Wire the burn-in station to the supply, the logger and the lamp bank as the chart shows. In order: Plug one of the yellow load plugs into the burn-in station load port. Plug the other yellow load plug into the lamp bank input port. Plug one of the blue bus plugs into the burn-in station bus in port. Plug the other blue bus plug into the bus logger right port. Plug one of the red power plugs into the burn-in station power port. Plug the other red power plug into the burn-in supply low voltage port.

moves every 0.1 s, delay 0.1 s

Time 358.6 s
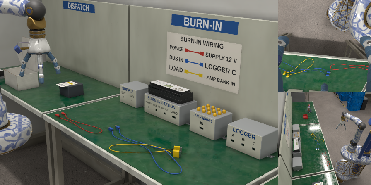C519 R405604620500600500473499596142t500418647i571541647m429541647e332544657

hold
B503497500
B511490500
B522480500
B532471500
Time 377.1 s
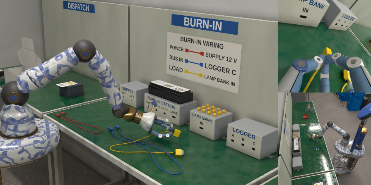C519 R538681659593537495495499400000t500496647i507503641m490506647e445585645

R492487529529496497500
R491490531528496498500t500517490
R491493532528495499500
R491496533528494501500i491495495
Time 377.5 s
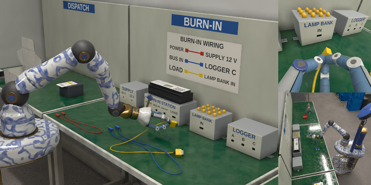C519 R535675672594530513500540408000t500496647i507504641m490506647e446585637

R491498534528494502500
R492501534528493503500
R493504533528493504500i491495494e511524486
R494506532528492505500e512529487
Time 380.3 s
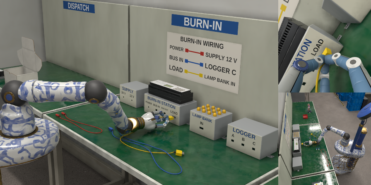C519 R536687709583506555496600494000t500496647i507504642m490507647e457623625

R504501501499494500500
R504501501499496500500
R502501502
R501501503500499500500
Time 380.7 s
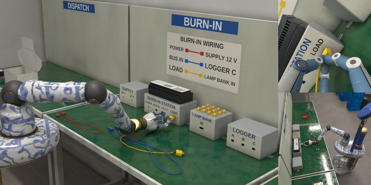C519 R537687710580507560497600493000t500496647i507504642m490507647e457624624

R501501503
R501500502
R502500502
R503500502t500518489i490495494m523486485
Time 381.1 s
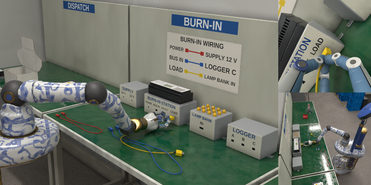C519 R538688711579507561497600493000t500496647i507504642m490507647e457624624

R503500503
R504499503
R504499503
R500500500
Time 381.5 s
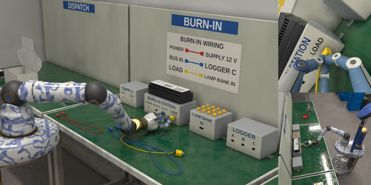C519 R538688711579507561497600493000t500496647i507504642m490507647e457625625

hold
hold
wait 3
R502499501
R503499502
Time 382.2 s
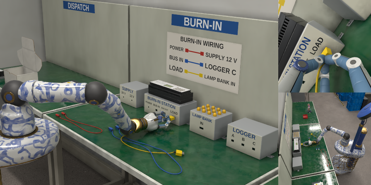C519 R538688711579507561497600493000t500496647i507504642m490507647e457625625

R504499503
R505499504
R507499504
R508499505
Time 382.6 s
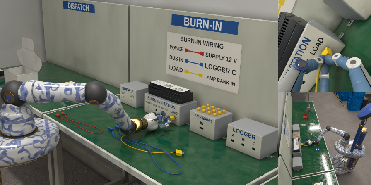C519 R538688712579507561497600493000t500496647i506504642m490507647e457625625

R508499506
R509500506
R511500506
R511500507
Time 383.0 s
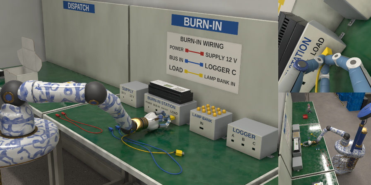C519 R538688712579507561497600493000t500496647i507504642m490507647e457625626

R510500508
R512500509i490494493
R513500510
R514500511
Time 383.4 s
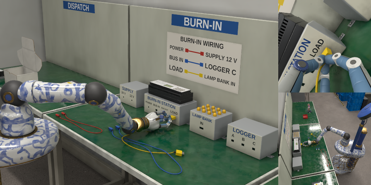C519 R539688712579507561497600492000t500497647i507504642m490507646e457626626

R502501502500501500500
Rt500517490
hold
hold
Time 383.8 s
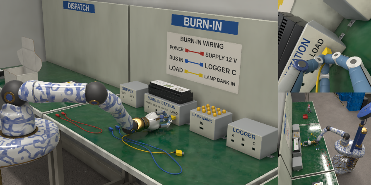C519 R539688713578508561496600492000t500496647i508503642m492506645e458625626

hold
hold
R500499501
R499499500
R498499499t500518489
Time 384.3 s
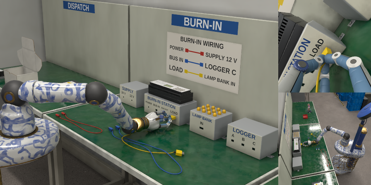C519 R539688713579508561496600492000t500496647i508503642m492506646e458625626

R497499498
R497499498
R497499498
hold
hold
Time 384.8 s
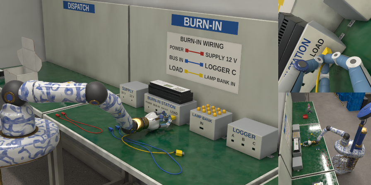C519 R539687712579507561497600492000t500496648i508502642m492506646e457625625

R497499498t500515490i491497495m519488488
R496499497t500504494i497501499m509494494
R494499495t500491498i505506503m497501499
R491498492t500487500i508508505m493504501
R488497488t500487500i508509505m492506501
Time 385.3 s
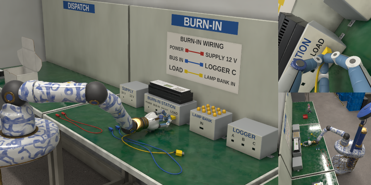C519 R539687712579507561497600492000t500494647i508501642m491504646e457625625

R488496485i505504502m493504501
R489497480t500498500m497502500
R490495475m500501500
R497492478i500499500m501499500
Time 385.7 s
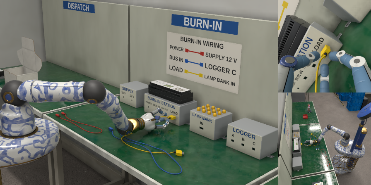C519 R533686706579508561496600492022t500480646i516510646m483510647e456621619

R503489483m501499500
R507486483
R508483479
R509482478
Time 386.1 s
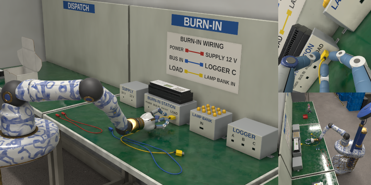C519 R534682697579507561496600493020t500482646i516509646m484509646e454617612

R509483481e493495480
R505489488
hold
R500499500500500499500
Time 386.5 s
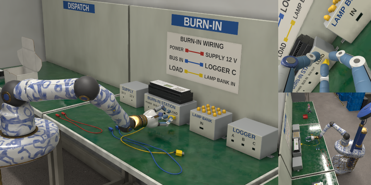C519 R537675690579507561496600493020t500482646i516509646m484509646e451613605

hold
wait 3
R500500499
hold
hold
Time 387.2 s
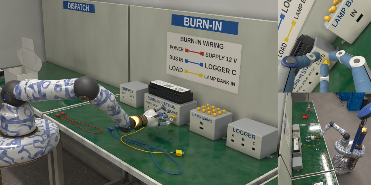C519 R537675690579507561497600493020t500482646i516509646m484509646e451613605

hold
B501496499
B505486499
B512471500
B517459500
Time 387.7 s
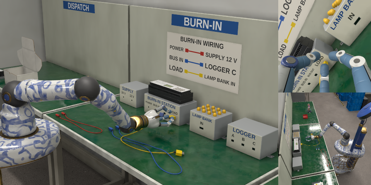C519 R539675686579507561497600493020t500482646i516509646m484509646e453613603

B520451500
B521448500
B520451500
B517459499
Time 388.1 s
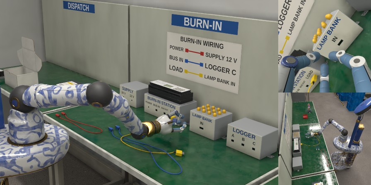C519 R553675668579507561497600493020t500482646i516509646m484509646e465613586

B511472499
B505487500
R499499501
hold
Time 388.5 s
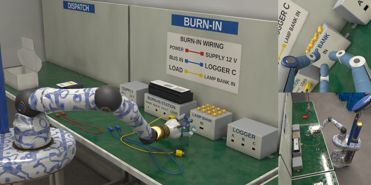C519 R560675659579507561497600493020t500482646i516509646m484509646e474614575

hold
hold
hold
R496500498490503495500
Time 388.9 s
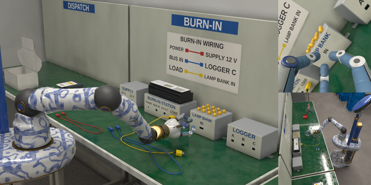C519 R559675660579507561497600493020t500482646i516509646m484509646e474613575

R491501495479507490500
R487501494474508489500
R486501493473508490500
R485501491473508491500e497469529
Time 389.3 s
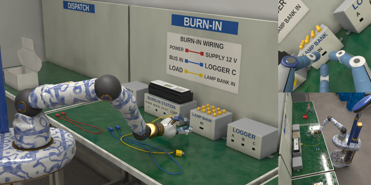C519 R556676657585513551507593464020t500482646i516509646m484509646e474606581

R483502490472507492500e496471531
R481502489471507493500
R479503487471506494500
R478504487471506495500
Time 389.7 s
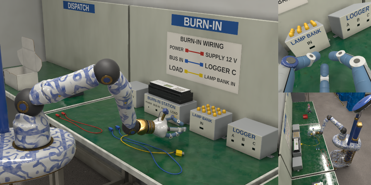C519 R548677652591521536512570429020t500482646i516509646m484509646e472594592

R478504487471505496500
R478504487471505497500
R478505486471504498500
R479506486470504499500
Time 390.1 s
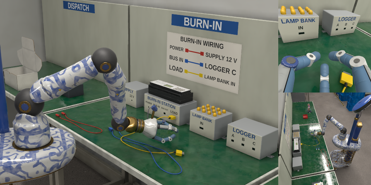C519 R539679646594528520509534406020t500482646i516509646m484509646e469586603

R480505487470503500500
R481506488470503502500
R483507489470503503500
R485508490470502504500
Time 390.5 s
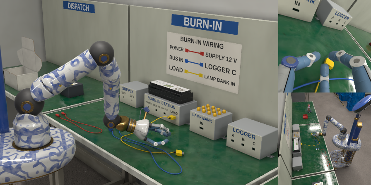C519 R532681641594533505507497400020t500482646i516509646m484509646e466581614

R487509491472502505500
R491513491478502505500
R495516492485501504500
R499511495
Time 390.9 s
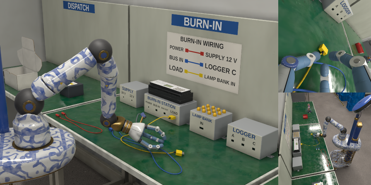C519 R526686636591539488506457410020t500482646i516509646m484509646e464581624

hold
hold
R499500501500500500500
hold
R501500500
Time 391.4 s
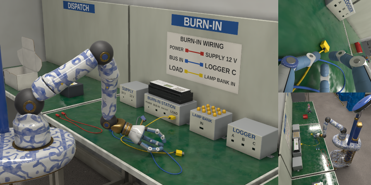C519 R526688635591539487507454411020t500482646i516509646m484509646e465583625

R509500497500500502500
R517501494500499505500
R523503493501498508500
R525505493501498509500
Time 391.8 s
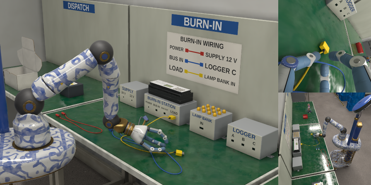C519 R529688634590542487509454411020t500482646i516509646m484509646e465582624

R521508495501499506500
R515509497
R509510498
R505509499
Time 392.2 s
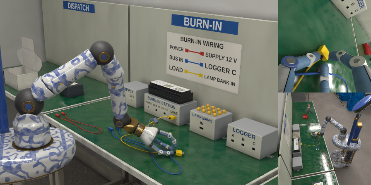C519 R537691632586550489514456411020t500482646i516509646m484509646e466583620

R502505500
hold
Rm498500501
hold
Rt500502500i498499500m500498501
R501502500t500504500i496498500m503497500
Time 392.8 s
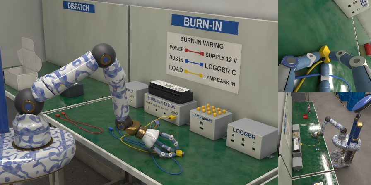C519 R539694631586550489514456411019t500482646i516509646m486509646e467585620

Rt500504500m503497500
Rt500504500i496498500m503497500
Rt500504500i496498500m503496500
Rt500505500i496498500m503496500
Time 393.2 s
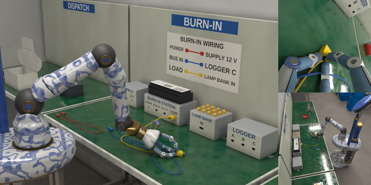C519 R539694631586550489514456411011t500487647i512507646m490508647e467585620

Rt500505500i496498500m503496500
Rt500505500i500500499m504496500
Rt500506499i500500499m500498499
Rt500507499i501500500m499498499
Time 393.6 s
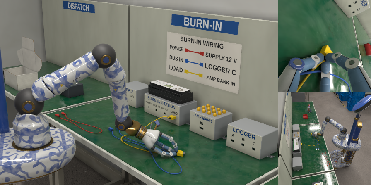C519 R539694631586550489514457411005t500490648i510506647m492507648e467585620

Rt500507499
Rt500507499
Rt500506497i495497498m505494497
Rt500512493i487493493m513489492
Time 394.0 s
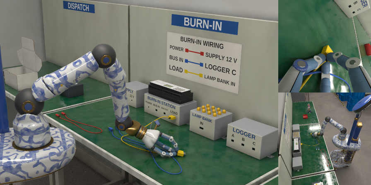C519 R539694631586550489514457411005t500494648i511506647m491509647e467585620

Rt500517489i480488487m520485486
hold
Rt500519489i478488486m521485485
hold
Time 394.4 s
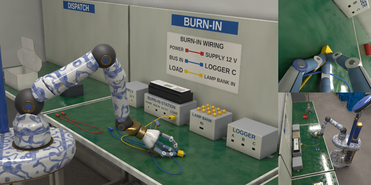C519 R539694631586549489514457411003t500494648i510505647m492508647e467585620

R500499500
R500496500i479488485
R499493500
R499488500m521484485
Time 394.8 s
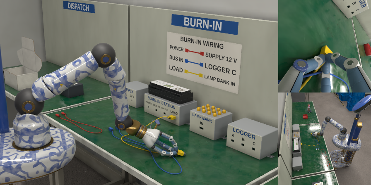C519 R539693631586549489514457411000t500495647i507503645m492508647e467584620

R500483500t500513492i488495492m516487490
R500484500i488496493
R500491500
hold
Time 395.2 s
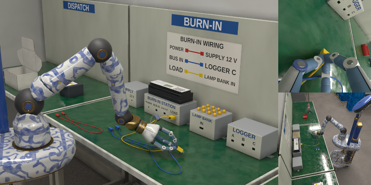C519 R539687631586550489514457411000t500494648i507500644m492508647e464579619

hold
hold
hold
hold
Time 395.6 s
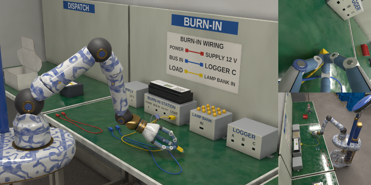C519 R539687631586550489514457411000t500494648i506500644m492507647e463579619

R500500501
hold
hold
hold
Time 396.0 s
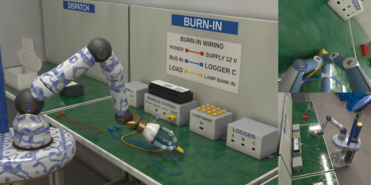C519 R539687632586550489514457411000t500494648i506500644m492507647e464579619

hold
R506493507505491496500
R512487515511481491500
R517485521514477489500t500515491i488497493m516488489
